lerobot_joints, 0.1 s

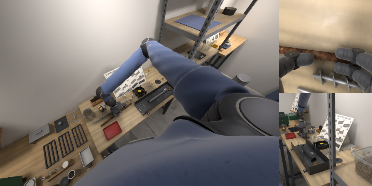R joints 80 12 -120 107 -73 -22 79, 553 -18 853, 6 -17 -98, -30 94 -18, 37, tips 0 -32 158, 15 27 158, -15 27 158. Torso joints 921. Base. Head -24 55. Camera 122 -35 1726, 52 -23 -82, -41 -91 0
{"j1.pos": 79.5, "j2.pos": 12.0, "j3.pos": -120.3, "j4.pos": 107.1, "j5.pos": -72.5, "j6.pos": -21.5, "j7.pos": 79.4, "grip.pos": 24, "thumb_x.pos": 0.0, "thumb_y.pos": -32.3, "thumb_z.pos": 157.9, "index_x.pos": 15.2, "index_y.pos": 26.8, "index_z.pos": 158.3, "middle_x.pos": -15.2, "middle_y.pos": 27.2, "middle_z.pos": 158.5, "t1.pos": 921.1, "forward.pos": 0.0, "left.pos": 0.0, "turn_left.pos": 0.0, "pan.pos": -23.9, "tilt.pos": 54.8}

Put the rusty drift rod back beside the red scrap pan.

{"j1.pos": 78.4, "j2.pos": 9.1, "j3.pos": -120.1, "j4.pos": 105.5, "j5.pos": -73.5, "j6.pos": -21.4, "j7.pos": 81.1, "grip.pos": 32, "thumb_x.pos": 0.0, "thumb_y.pos": -30.5, "thumb_z.pos": 159.5, "index_x.pos": 15.2, "index_y.pos": 40.1, "index_z.pos": 163.7, "middle_x.pos": -15.2, "middle_y.pos": 41.2, "middle_z.pos": 164.5, "t1.pos": 920.1, "forward.pos": 0.0, "left.pos": 0.0, "turn_left.pos": 0.0, "pan.pos": -23.9, "tilt.pos": 54.8}
